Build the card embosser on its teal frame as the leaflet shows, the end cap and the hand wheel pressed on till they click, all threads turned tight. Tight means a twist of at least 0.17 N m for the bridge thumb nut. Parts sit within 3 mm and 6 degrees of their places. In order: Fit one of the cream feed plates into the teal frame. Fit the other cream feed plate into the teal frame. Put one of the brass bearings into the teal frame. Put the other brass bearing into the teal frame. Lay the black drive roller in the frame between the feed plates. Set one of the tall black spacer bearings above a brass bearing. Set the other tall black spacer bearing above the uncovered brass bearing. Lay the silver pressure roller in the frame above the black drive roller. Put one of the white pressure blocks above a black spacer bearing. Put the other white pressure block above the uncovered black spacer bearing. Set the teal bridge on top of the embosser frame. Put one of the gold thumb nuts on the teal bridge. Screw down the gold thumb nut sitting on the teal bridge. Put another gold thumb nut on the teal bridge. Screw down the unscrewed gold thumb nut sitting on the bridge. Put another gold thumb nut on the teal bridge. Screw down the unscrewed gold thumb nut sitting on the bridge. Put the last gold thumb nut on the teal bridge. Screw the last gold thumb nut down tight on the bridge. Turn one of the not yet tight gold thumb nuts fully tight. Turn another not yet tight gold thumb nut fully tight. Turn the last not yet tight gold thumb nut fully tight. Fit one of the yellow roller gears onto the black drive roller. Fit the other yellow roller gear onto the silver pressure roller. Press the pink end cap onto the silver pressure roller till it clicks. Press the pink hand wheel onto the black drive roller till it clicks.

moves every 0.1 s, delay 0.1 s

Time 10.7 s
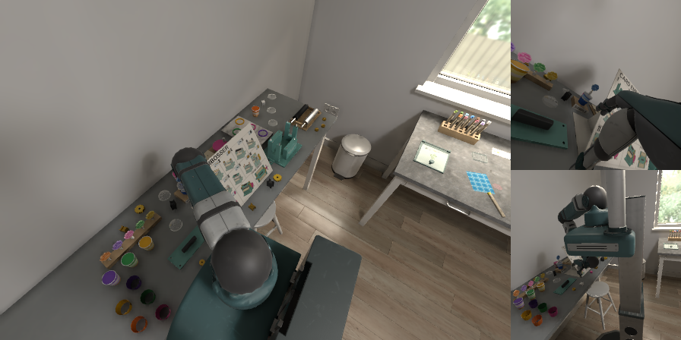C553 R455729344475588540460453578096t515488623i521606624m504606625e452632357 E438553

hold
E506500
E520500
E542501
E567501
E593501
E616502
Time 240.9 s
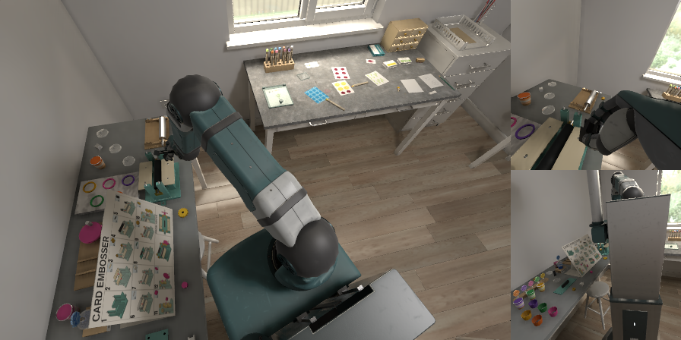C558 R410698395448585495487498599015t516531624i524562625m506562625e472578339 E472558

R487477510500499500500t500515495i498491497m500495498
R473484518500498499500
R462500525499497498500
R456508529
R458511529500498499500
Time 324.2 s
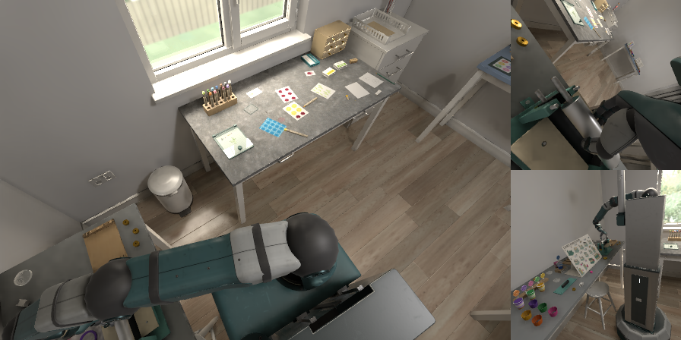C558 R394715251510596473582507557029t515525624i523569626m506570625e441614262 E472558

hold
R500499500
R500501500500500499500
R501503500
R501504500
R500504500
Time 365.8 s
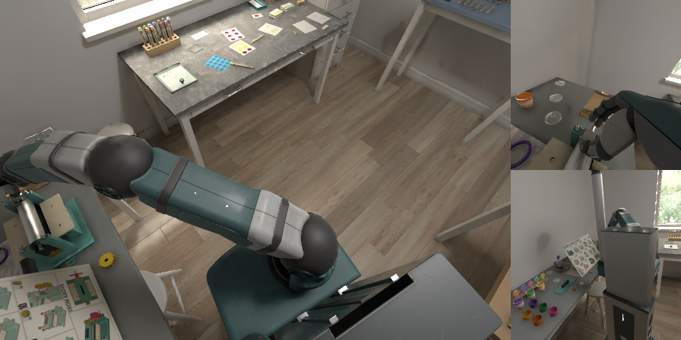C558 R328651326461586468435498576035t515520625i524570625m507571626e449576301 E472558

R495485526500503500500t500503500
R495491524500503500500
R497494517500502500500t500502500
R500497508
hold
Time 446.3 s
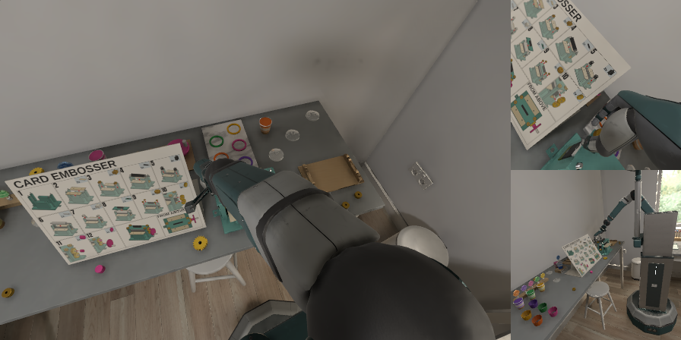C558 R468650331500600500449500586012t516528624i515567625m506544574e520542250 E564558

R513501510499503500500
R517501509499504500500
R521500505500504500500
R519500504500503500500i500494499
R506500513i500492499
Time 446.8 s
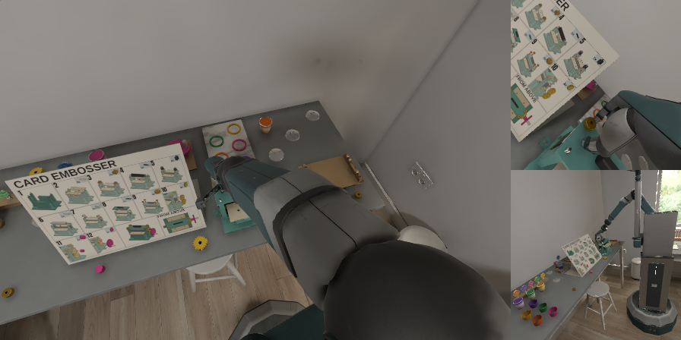C558 R475650334500600500454500589015t516526625i515570626m506544574e523541250 E564558

R492501521
R487501514500499500500i500499500
R488500499500498500500i500501500
R487499490500497500500
R485499490500497500500
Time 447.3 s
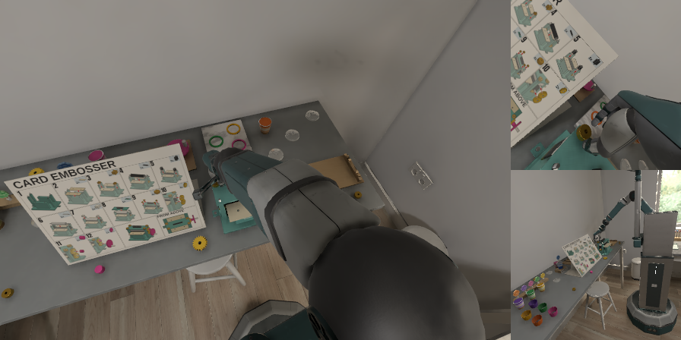C558 R471651338500600500453500588015t512525625i515567625m506544574e521544253 E564558

R488500495
Rt506506499
Rt505508499
hold
R499499500501500500500t502508498
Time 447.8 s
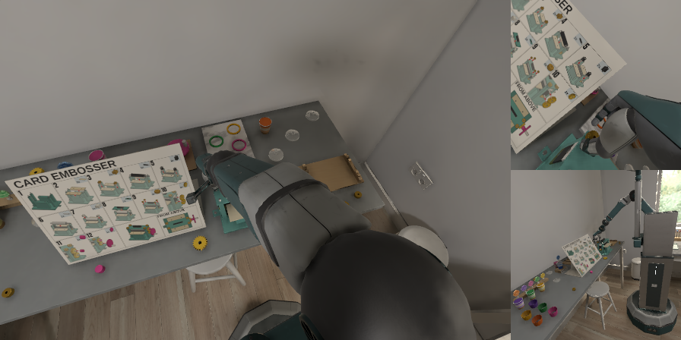C558 R467651337500600499451501587018t516523625i515567625m506544574e519544253 E564558

R496499500501499500500t501508498
R490499500500498500500t500508498
R491499495500498500500
R502500483t499505499
R512500480t498498501
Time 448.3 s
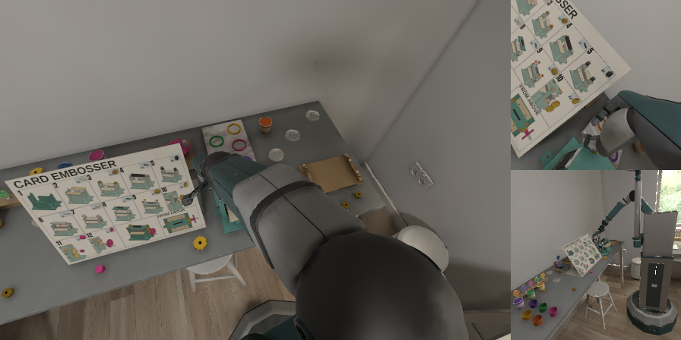C558 R465651335500600500449500586009t517531623i515567625m506544574e519544252 E564558

R514499492500502500500t498495501
R513500505500503500500
R514500510500503500500
R519500508500504500500
R522500504500504500500
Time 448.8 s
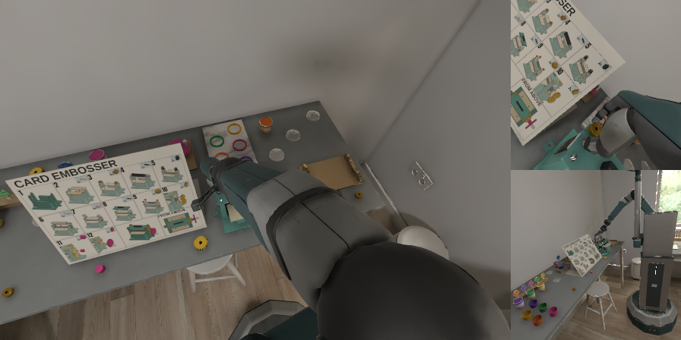C558 R473650334500600500453500588017t515527624i515573626m506544574e523542250 E564558

R514501507500503500500i500493499
R499500518i500492499
R489500520i500497500
R488500507500498500500i499500500
R488500494500497500500i500501500
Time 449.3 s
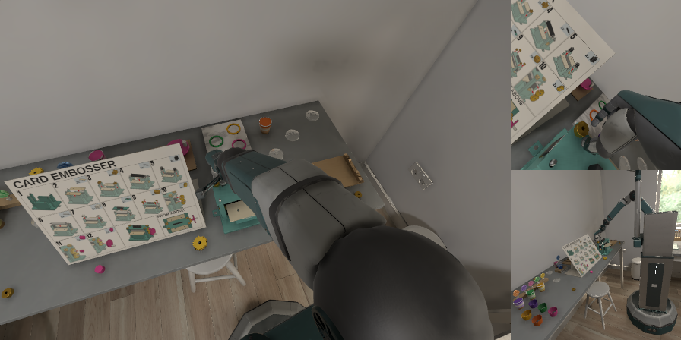C558 R473651340500600500455500589014t515526624i515566625m506544574e522544253 E564558

R485499489500497500500i500501500
R482500492500497500500t504502501
R481500496500497500500t506504500
R488499493500497500500t506507500
R502499483t503507499
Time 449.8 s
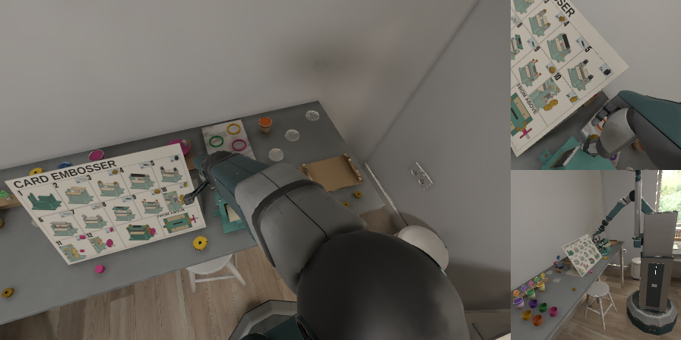C558 R465651335500600500449500586015t516525625i515567625m506544574e519544252 E564558

R512499480t500502500
R513499492500502500500t498500500
R512500506500503500500t498499500
R514501510500504500500t499499500
R519501508500504500500
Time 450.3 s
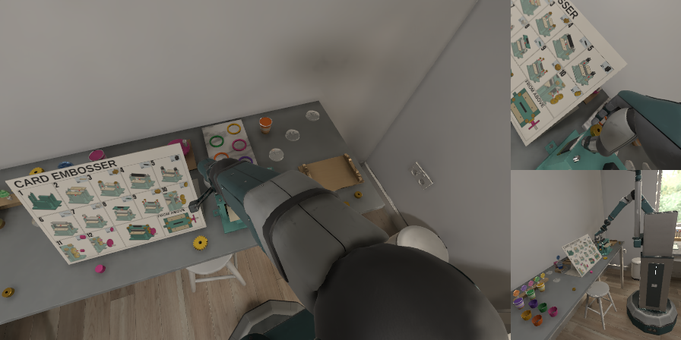C558 R471650333500600500451500587015t515527624i516570626m506544574e522542250 E564558

R522501504500504500500
R514501507i500493499
R500500517i500493499
R489500520i500498500
R487500508500499500500
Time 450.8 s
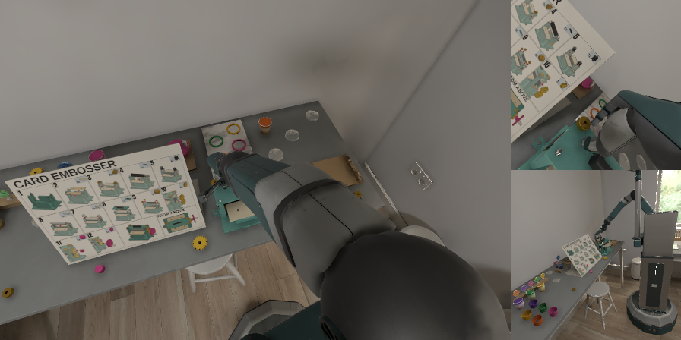C558 R474650339500600500455500589013t515527625i515567625m506544574e523543252 E564558

R488500494500497500500i500501500
R486499489500497500500
R482499492500497500500
R480500496500497500500t506504500
R487500493500497500500t506507499
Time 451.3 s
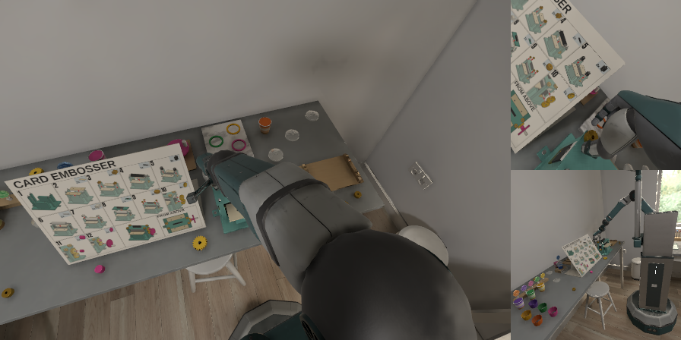C558 R466651336500600500450500586019t514522625i515567625m506544574e519545253 E564558

R502500482t503507499
R512499480t500502499
R514498492501502501500t499500500
R513500505500503500500t498499500
R514501510499503500500
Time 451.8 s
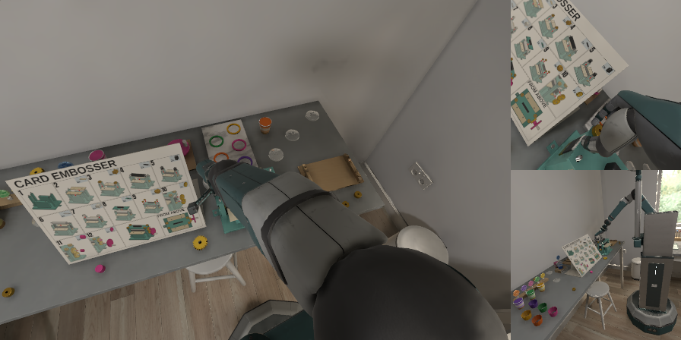C558 R469650332500600500450500587013t516527624i516568625m506544574e521542250 E564558

R519501509500504500500
R522500505500504500500i499496499
R515500507i499493499
R499500517i500493499
R489501520i500498500
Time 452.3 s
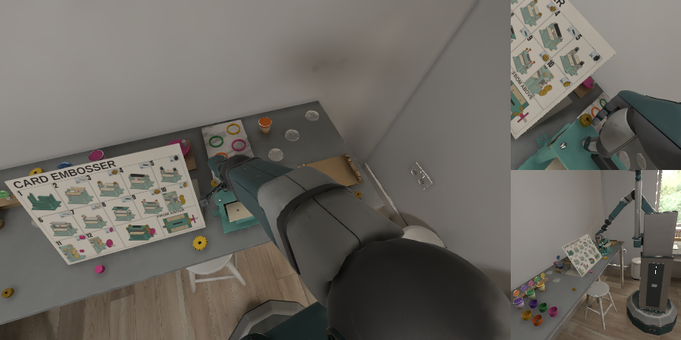C558 R475650336500600500454500589014t515527624i515567625m506544574e523542251 E564558

R487501508500499500500
R488499494500498500500i500501500
R485498489500497500500
R482499492500497500500t505501500
R481500496501497500500t507504500
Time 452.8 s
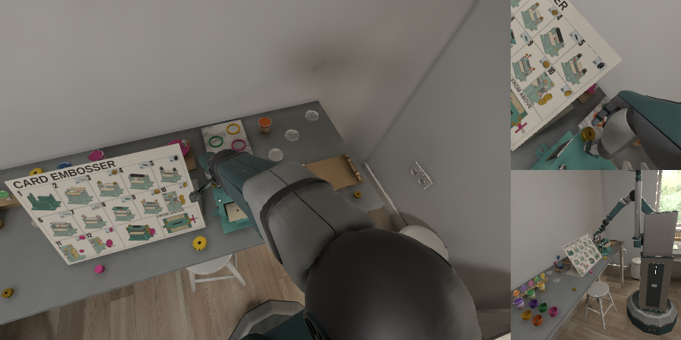C558 R468650337500600499451501587020t511520625i515567625m506544574e519544253 E564558

R487500493501497500500t507507500
R501500482t504507499
R512499480500500500500t500502500
R514499492500502500500t498500500
R513500505500503500500t498499500
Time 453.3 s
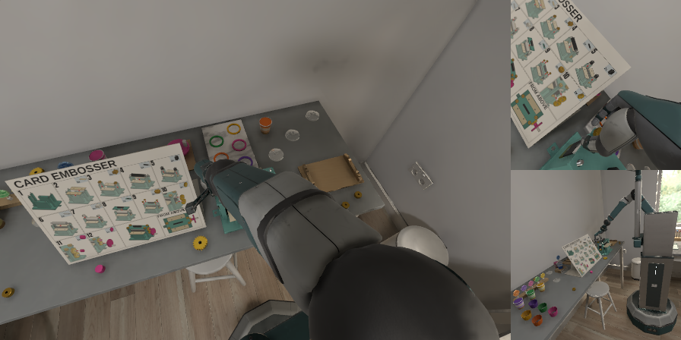C558 R468650331500600500449500586013t517527624i515567625m506544574e520542250 E564558

R514501510500504500500
R519500509500504500500
R523500505499504500500
R515501507499503500500i499493499
R499500517i500493499
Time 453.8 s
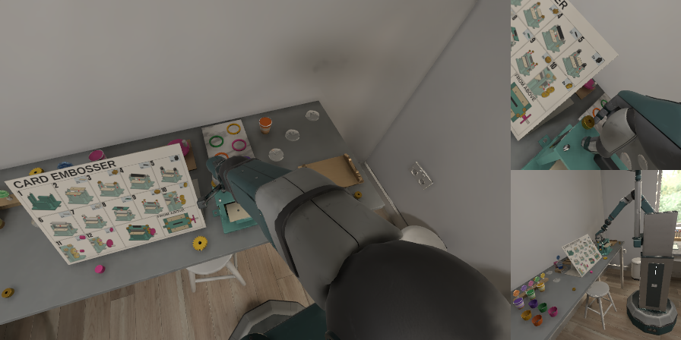C558 R475650335500600500455500589014t516527624i515569625m506544574e523542251 E564558

R489500520i500497500
R488500508500498500500i501500500
R488500494501497500500i500501500
R485499489501496500500
R482500492500497500500
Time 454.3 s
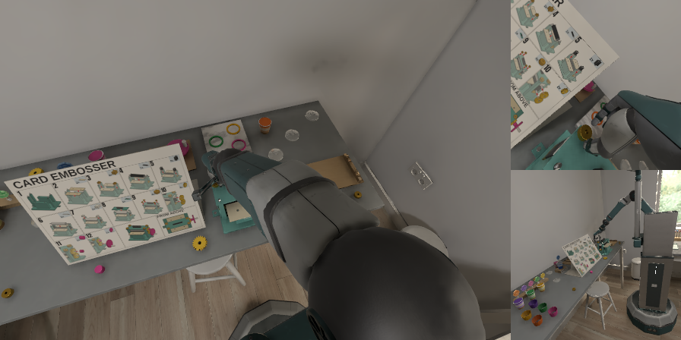C558 R470651338500600500452500588016t510524624i515567625m506544574e520544253 E564558

R481500496500497500500t507504500
R487499493t506507499
R501499483500499500500t504507499
R512499480t500502500
R514499492500502500500t498499500
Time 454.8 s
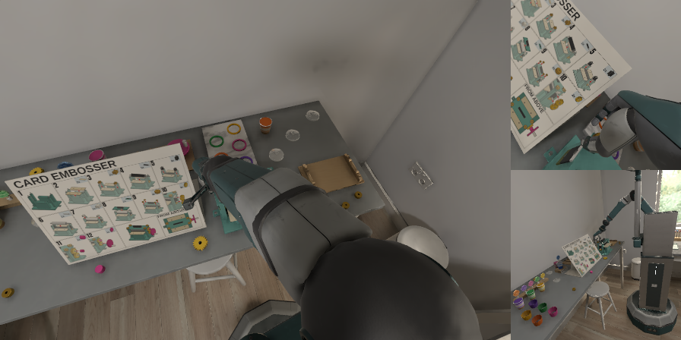C558 R466650332500600500449500586013t518528624i515567625m506544574e519543251 E564558

R513500505500503500500
R514501510500503500500
R519501509500504500500
R522500505500504500500
R515500507500503500500i499493499
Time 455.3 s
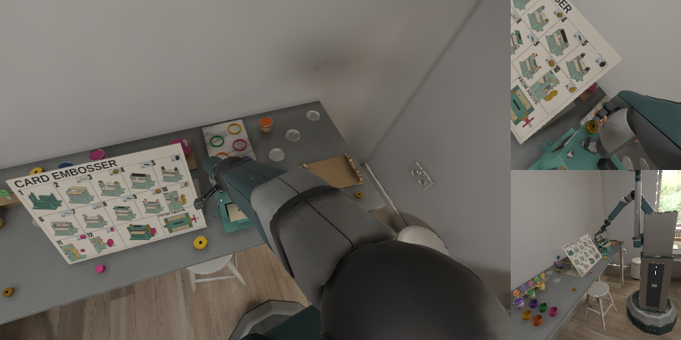C558 R473650334500600500453500588017t515526624i515573626m506544574e522542250 E564558

R500500517i500492499
R489501520i500497500
R488501508500498500500i501500500
R488499494500497500500i500501500
R485499489500497500500
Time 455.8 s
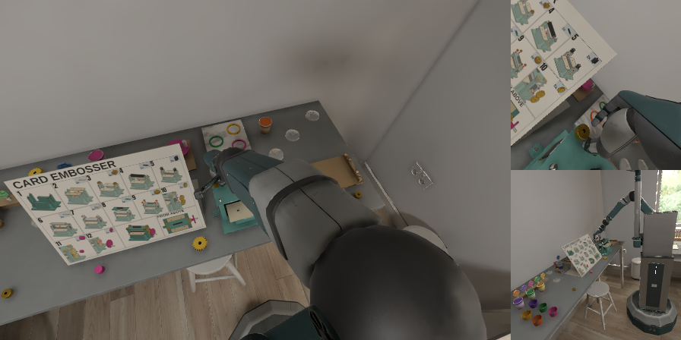C558 R472651339500600500453500588014t512525624i516567625m506544574e521544253 E564558

R485500492500497500500
R491500497t506505500
Rt505507500
Rt505509499
Rt503509499
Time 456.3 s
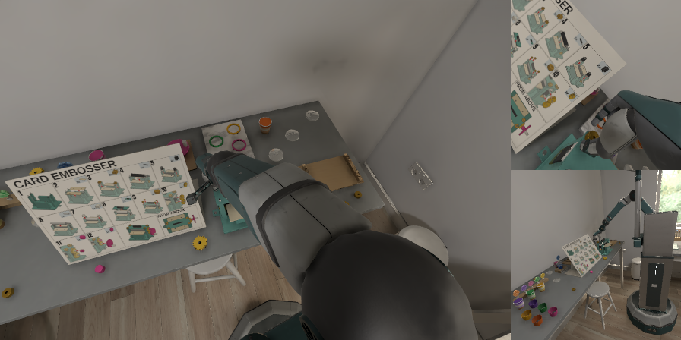C558 R467651337500600500450500587018t516522625i515567625m506544574e520544253 E564558

R496500501t501508499
R490499500500499500500t500508499
R491499498500498500500
R501500493t499505499
R511500492500501500500t498498500
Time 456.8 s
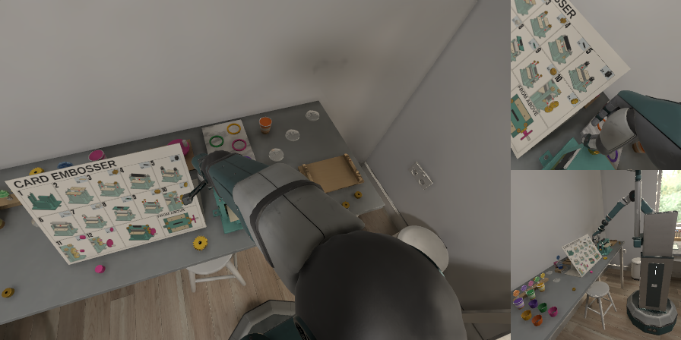C558 R465650336500600500449500586009t518531624i515567625m506544574e519545252 E564558

R515499498500503501500t498495500
R513498503500503500500
R508495503
R503491501
R500489500
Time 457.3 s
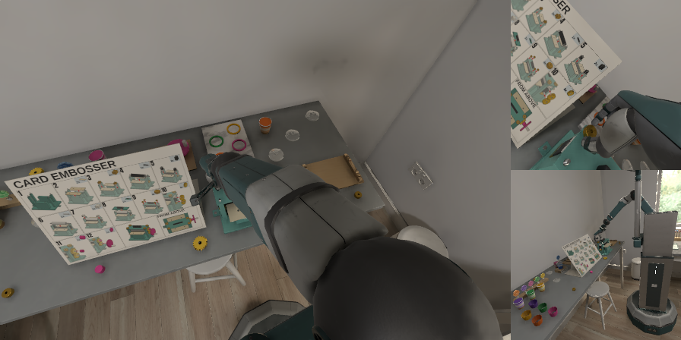C558 R470649335500600500452500588014t516526624i515567625m506544574e521543251 E564558

R500490500
R500493500
R500496500
hold
hold
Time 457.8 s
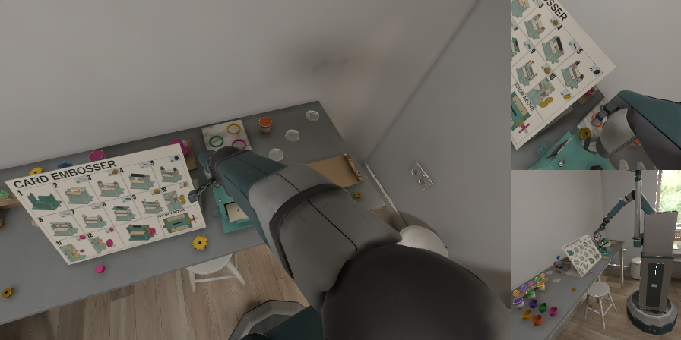C558 R470645335500600500452500588014t516526624i515567625m506544574e522541249 E564558

hold
R502486500t500495500i500506500
R505473501500501500500
R513470504500503500500
R521475507500504500500
R528483510500506500500
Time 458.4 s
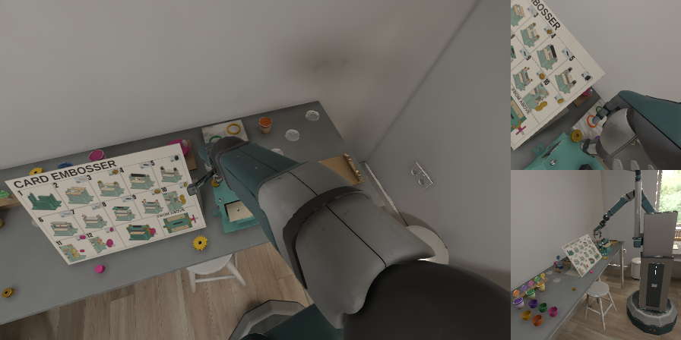C558 R473637336500600500453500588021t516522624i515572625m506544574e525539246 E564558

R533491511500507500500
R536497511500507500500
R537499510500507500500
R537500509500507500500
R538500508500507500500
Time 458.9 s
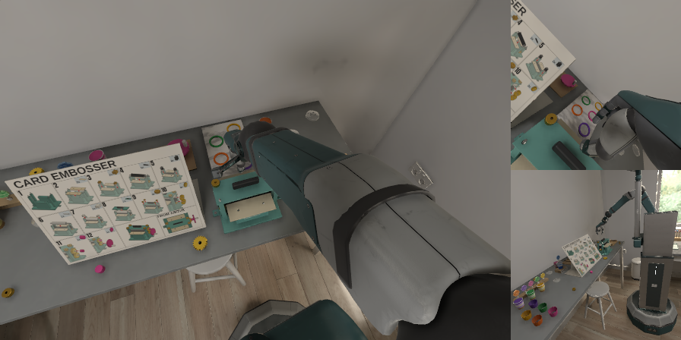C558 R491632342500600500466500594022t516522624i515573625m506544574e532536244 E564558

R538500507500507500500
R538500506500507500500
R539500505500507500500
R539500504500507500500
R539500503500507500500
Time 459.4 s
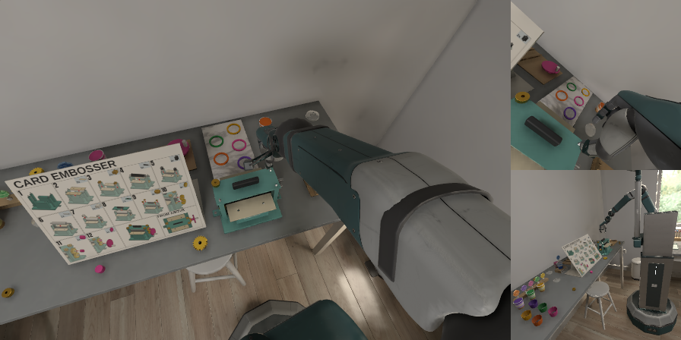C558 R510632345500600500479500598022t516522624i515573625m506544574e538535243 E564558

R539500501500507500500
R539500500500508500500
R538499499500508500500
R539500498500507500500
R539500497500507499500
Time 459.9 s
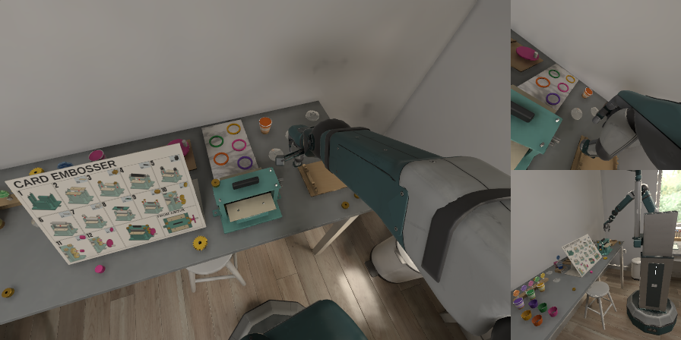C558 R528632345499600500491500600022t516522624i515573625m506544574e542534241 E564558

R539500497500507500500
R539499496500508500500
R538500494500508500500
R538500492500508500500
R538500491500508500500
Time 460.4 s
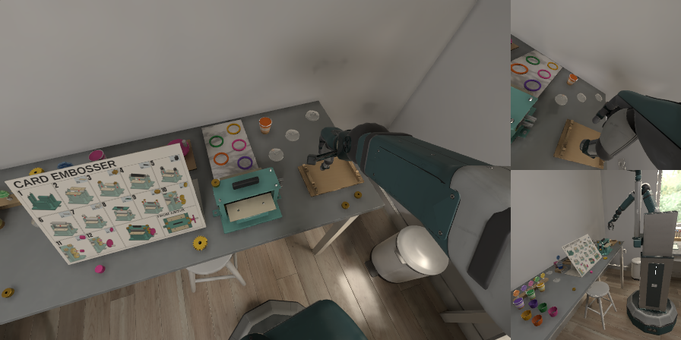C558 R547632343499600500505500600022t516522624i515573625m506544574e547533239 E564558

R538500491500508499500
R537501490500507499500
R537503489500507499500
R535509488499507500500
R531516488499507500500
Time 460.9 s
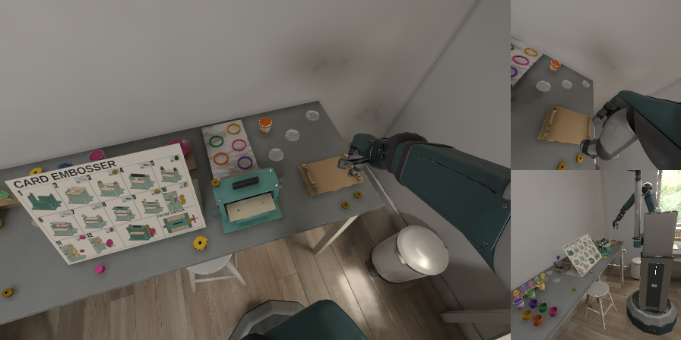C558 R566633338500600501519500598022t516522624i515573625m506544574e551532236 E564558

R525524491500506500500
R518530493
R510531496500502500500
R505528498
R502517499
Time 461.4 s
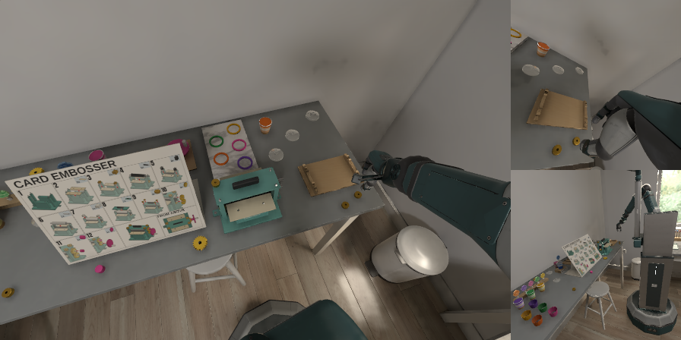C558 R577645334500600500528500596022t516522624i515573625m506544574e555535242 E564558

R501506499
hold
hold
hold
hold
hold
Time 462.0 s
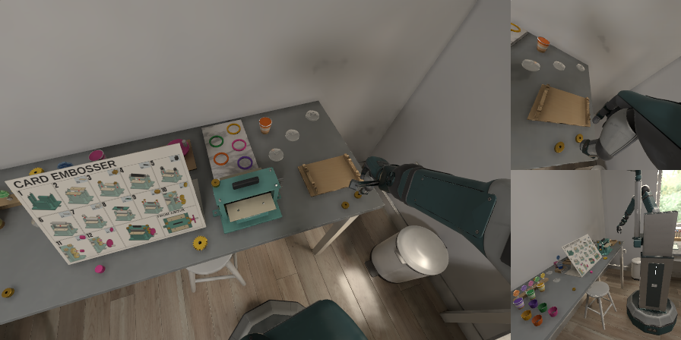C558 R577650334500600500528500596022t516522624i515573625m506544574e556536244 E564558

R500511500
R500524499
R499538499
R499545499
R499548499
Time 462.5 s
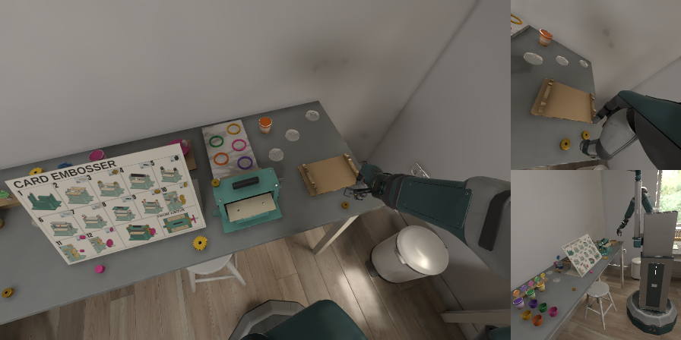C558 R577664334500600500528500596022t516522624i515573625m506544574e558541253 E564558

R499545499
R499534499
R500521499
R500509499
hold
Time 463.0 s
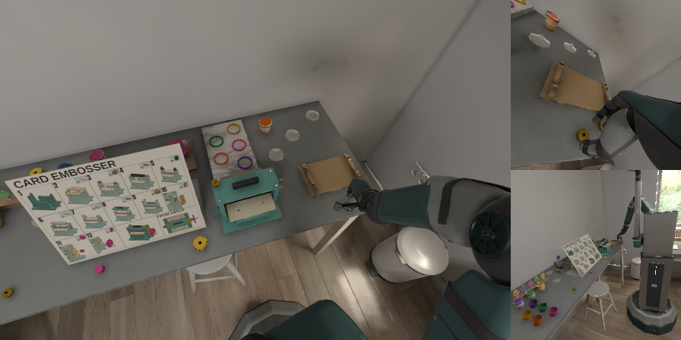C558 R577679333499600500528500596022t516522624i515573625m506544574e561549263 E564558

hold
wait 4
R500508500
R500515500
R500517500
R500514500
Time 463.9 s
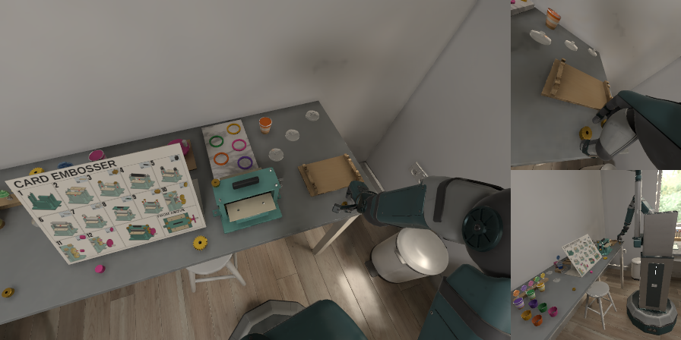C558 R577683333499600500528500596022t516522624i515573625m506544574e562552266 E564558

R500508499
hold
hold
R500500500t500504500i500495500
hold
Rt500504500i500495500
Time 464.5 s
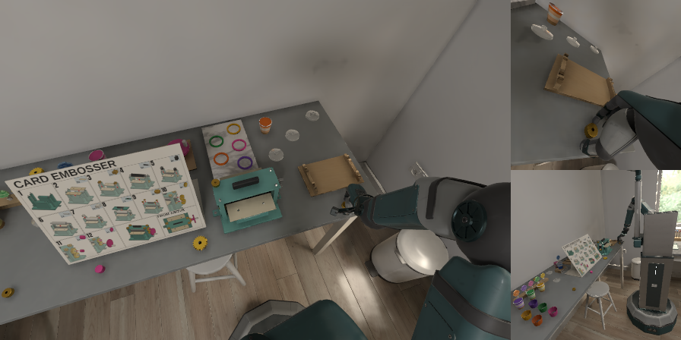C558 R577687333499600500528500596020t516522624i515572625m506544574e562554268 E564558

Rt500503500i500495500
Rt500503500i500495500
Rt500503500i500495500
Rt499503500i500495500
Rt500499500i500498499
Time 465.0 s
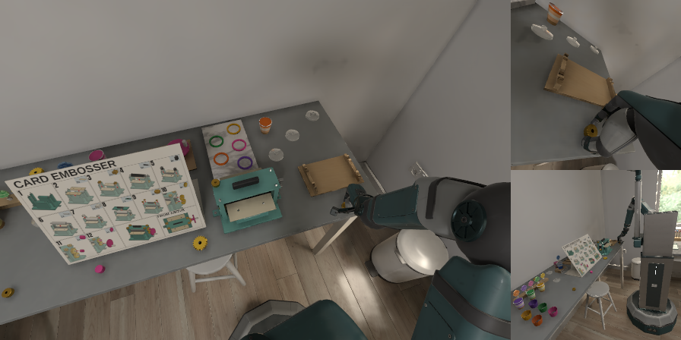C558 R577687333499600500528500596012t516527624i516565626m506544574e562554268 E564558

Rt500504499i501494498
Rt501510498i501490497m500500497
Rt501514497i501488497
Rm500500497
Rt501513496i502488496m500500497
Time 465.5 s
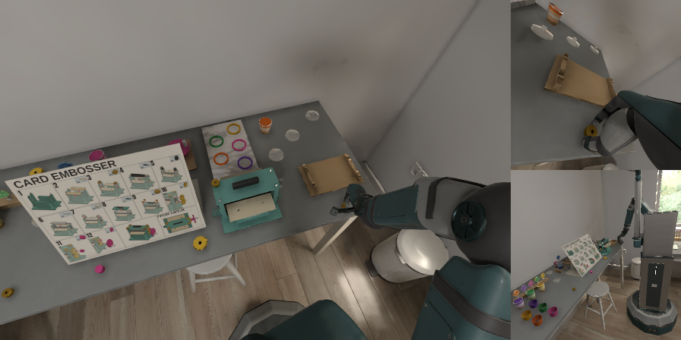C558 R577687333499600500528500596010t516528624i515562625m506544572e562554268 E564558

Ri502487496m500500497
Rm500500497
R500497500m500500497
R500485500
R500471500t501513497m500500497
R500457500
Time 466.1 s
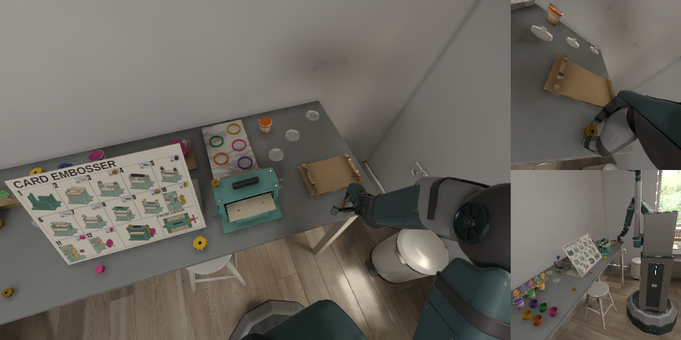C558 R577683333499600500528500596010t516528624i515562625m506544566e561550264 E564558

R498449500500499500500m500500497
R491447502500497500500
R482450505500495500500
R469458509500493500500
R459468511500491500500
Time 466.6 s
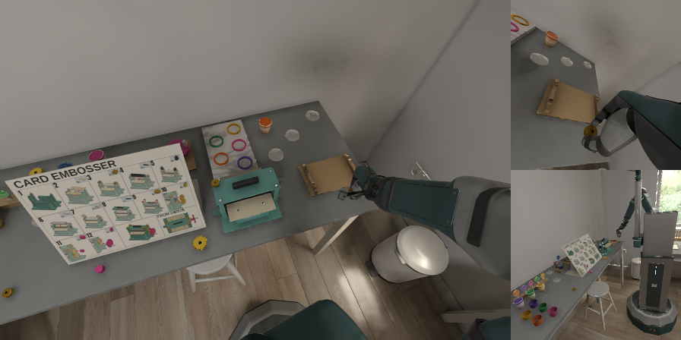C558 R573659334500600500524500597010t516528624i515562625m506544563e556539250 E564558

R451478511500490500500
R447485509499489501500
R445488507499488501500
R444488505500488500500
R443488502501488501500
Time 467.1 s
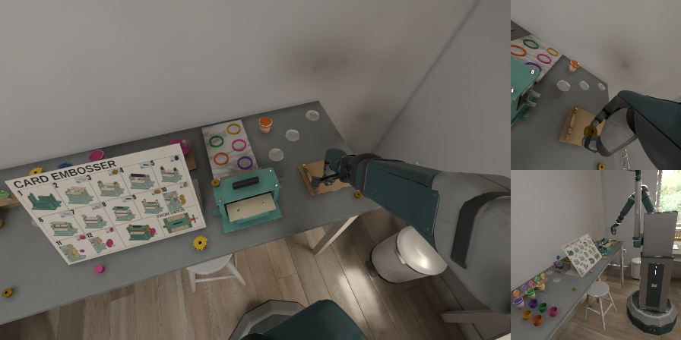C558 R549647339500600499506501600010t516528624i515562625m506544563e547535245 E564558

R443488500500489501500
R444488498500489501500
R447489496500489500500
R458491496500491500500
R471494496500495501500
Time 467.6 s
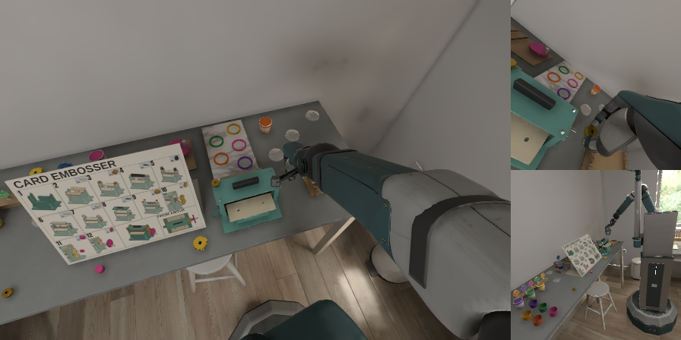C558 R519641339500600500483500599010t516528624i515562625m506544563e539534242 E564558

R484497497500498501500
hold
hold
hold
R500500500
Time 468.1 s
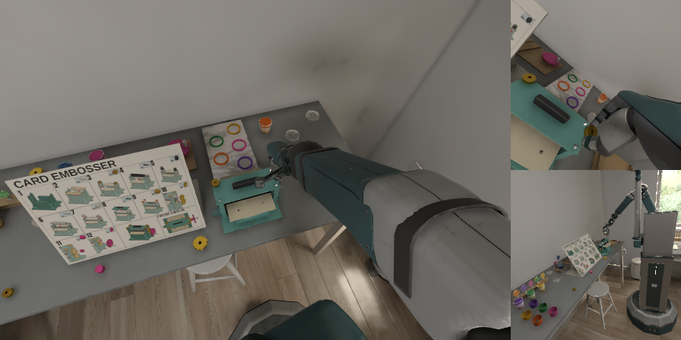C558 R513640338499600500480500598010t516528624i515562625m506544563e538534241 E564558

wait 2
R498502509
R496504517500499500500
R495510523
R495514522501499500500
R497515514
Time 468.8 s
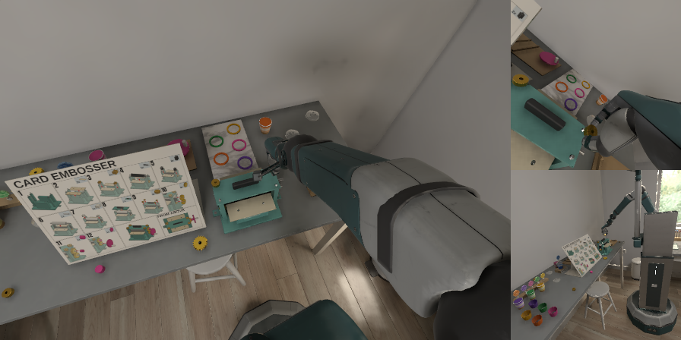C558 R512642344500600499479501598010t516528624i515562625m506544563e537537247 E564558

R499513506
R500508501
hold
hold
hold
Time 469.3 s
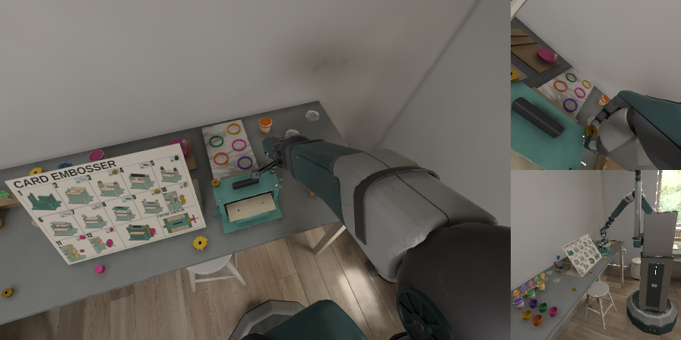C558 R511647348500600500479499598010t516528624i515562625m506544563e535540252 E564558

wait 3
R500501500
R500502500500499499500
R500503500
R500504499
R500505499
R500504500
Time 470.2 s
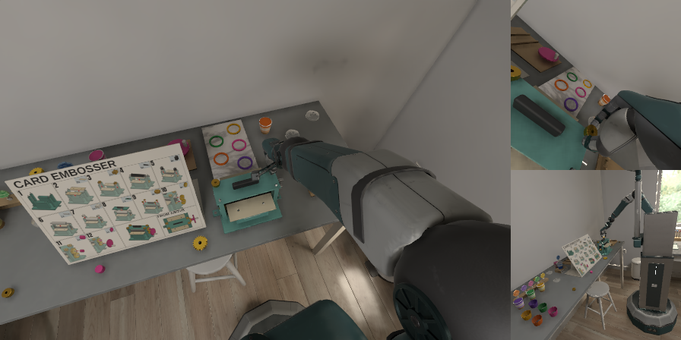C558 R511649348501600500478500598010t516528624i515562625m506544563e535541253 E564558

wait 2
R500500499t501511497i502490497m500501500
Rt501505499i501496499
Rt500499500i500501500m500499500
R500500500t500497500i500502500m500499500
Rt500497500i500502500
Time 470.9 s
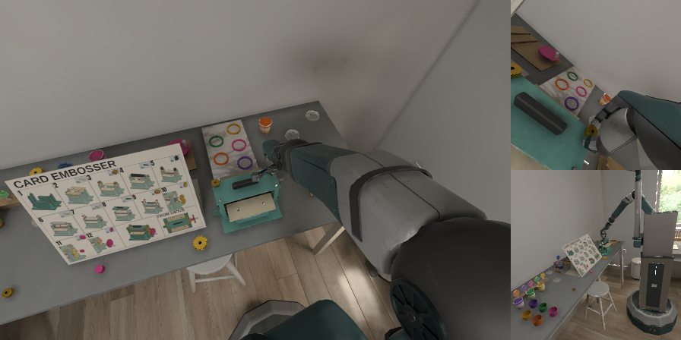C558 R511650348500600500478500598012t515527624i515565626m506544563e535541254 E564558

hold
Ri500502500m500500501
Rt500501500m500499506
Rm500500507
Rm500500507
Rm500500505
